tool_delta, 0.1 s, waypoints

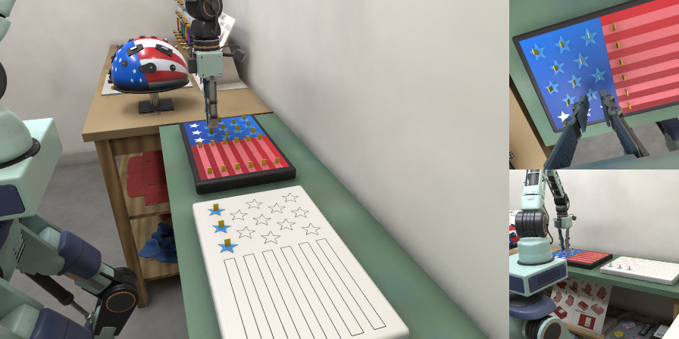R -120 360 903, 0 100 -1, 28 0 -96, 24. Base. Camera 442, -1 50 87, 100 1 0

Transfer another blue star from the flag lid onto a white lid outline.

R501494504500501501500 B500500500
